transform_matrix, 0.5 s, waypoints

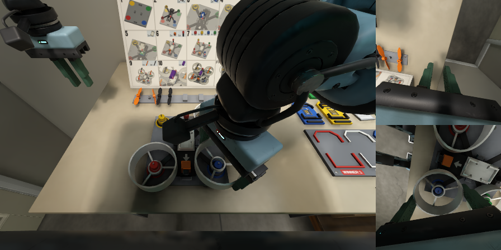R 342 -64 60, -1 1 -100, 86 50 0, 99. L 551 292 101, 0 0 -100, 1 100 0, 24. Base. Head 0 52. Camera 229 0 318, 62 0 -79, 0 -100 0
right matrix: -0.505 0.863 -0.008 0.342 0.863 0.505 0.007 -0.064 0.010 -0.004 -1.000 0.060; gripper: 0.099
left matrix: -1.000 0.008 -0.001 0.551 0.008 1.000 0.000 0.292 0.001 0.000 -1.000 0.101; gripper: 0.024
base: 0.000 0.000 0.000
head: 0.002 0.906

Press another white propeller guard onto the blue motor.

right matrix: -0.505 0.863 -0.008 0.342 0.863 0.505 0.009 -0.065 0.012 -0.002 -1.000 0.052; gripper: 0.089
left matrix: -1.000 0.007 -0.002 0.550 0.007 1.000 0.000 0.291 0.002 0.000 -1.000 0.101
